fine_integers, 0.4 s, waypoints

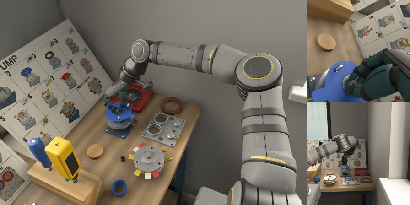R 497 -234 90, -2 0 -100, 80 60 -1, 6, tips 12 31 105, 20 49 105, 5 49 105. Base. Camera 143 204 638, 33 -64 -69, -90 -43 -3
49717,-23409,9014,-14009,-27894,99,573,1243,3066,10473,1979,4882,10516,486,4915,10481,0,0,0

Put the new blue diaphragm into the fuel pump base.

49646,-23377,6448,-14132,-27926,63,0,1349,3845,10251,1884,4410,10347,552,4552,10378,1,1,0
